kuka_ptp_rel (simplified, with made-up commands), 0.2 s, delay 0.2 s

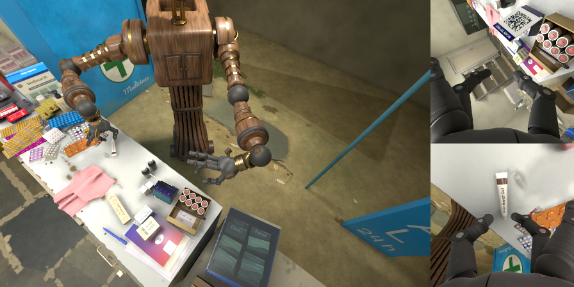R joints -4 73 121 73 -95 111, 404 -436 81, 0 0 -100, 14 -99 0, 31, tips 0 -25 145, 23 102 129, 0 24 147, -23 102 129. L joints 76 -1 28 -118 95 78, 767 26 279, 1 -88 -48, 41 44 -80, 40, tips 0 29 145, 23 -102 129, 0 -28 146, -23 -102 129. Torso joints 789. Camera 1049 -4 978, -51 12 -85, 15 99 5

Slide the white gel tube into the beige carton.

R: PTP_REL {A1 2.00, A2 -3.32, A3 -0.51, A4 -1.85, A5 -3.34, A6 -0.97}
R: GRIP(31.9)
L: PTP_REL {A1 1.31, A2 0.05, A3 -2.95, A4 -0.10, A5 -0.76, A6 -1.33}
L: GRIP(39.7)
